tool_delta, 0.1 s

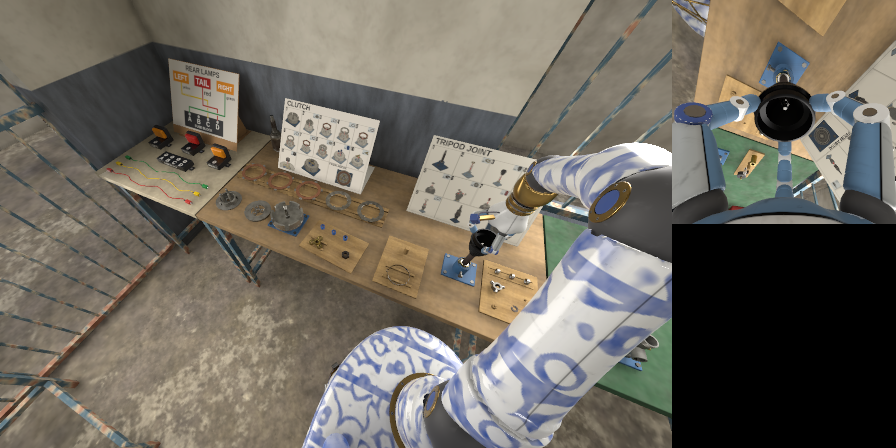R 426 585 372, 0 100 2, 40 -2 92, 62, tips 0 -37 142, 33 20 141, -34 21 142. Base. Camera 1583, 0 81 59, 100 0 0

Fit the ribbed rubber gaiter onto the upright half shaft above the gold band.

R500500507501501500485t500507498i482493494m518492494 B500500500
